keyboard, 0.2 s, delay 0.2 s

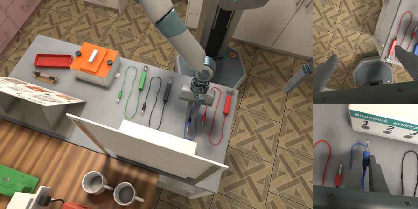R 135 901 338, -11 91 -40, -97 -1 26, 14. L 487 640 353, 0 100 0, -100 0 -9, 128. Base. Camera 995, -1 91 42, 100 1 0

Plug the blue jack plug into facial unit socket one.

R> f7 s4 e1 x14
